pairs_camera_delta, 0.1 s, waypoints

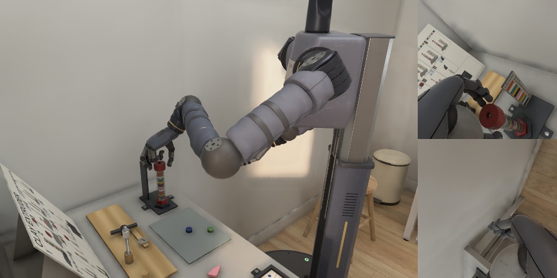R 124 39 1336, -97 -2 -25, -18 78 60, 96, tips 15 -12 123, 21 106 124, 4 106 125, -13 107 122, -28 104 102. L -164 83 1040, -1 92 38, 97 -8 21, 48, tips 15 -15 124, 24 -78 125, 7 -78 125, -10 -41 66, -22 -39 59. Base. Camera 638, 0 -93 -38

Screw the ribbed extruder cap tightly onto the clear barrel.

R: position x=+0 y=+0 z=+1 rotation rx=+0.0 ry=-0.1 rz=+0.2 thumb thumb_x=+0 thumb_y=+0 thumb_z=+0 | L: position x=+0 y=+0 z=+0 rotation rx=-0.2 ry=+0.1 rz=+0.0 grip=-5 thumb thumb_x=+0 thumb_y=-5 thumb_z=+0 index index_x=+0 index_y=+5 index_z=+0 middle middle_x=+0 middle_y=+5 middle_z=+0 ring ring_x=+0 ring_y=+0 ring_z=-1 little little_x=+0 little_y=+0 little_z=-1 | base forward=+0 left=+0 turn_left=+0.0
